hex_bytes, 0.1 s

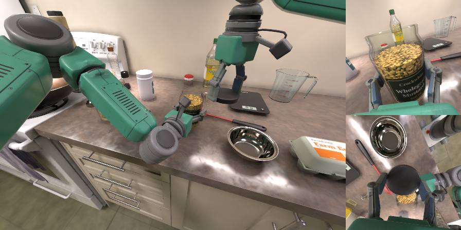R 139 154 311, 0 100 0, -89 0 -46, 72. L 68 256 393, 47 9 88, 88 0 -47, 81. Base. Head 17 36. Camera 1253, 0 59 81, 100 0 0

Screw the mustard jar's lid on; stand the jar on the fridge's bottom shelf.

77685581C8008008007687B484F7C97F47F980E62C800800800800800
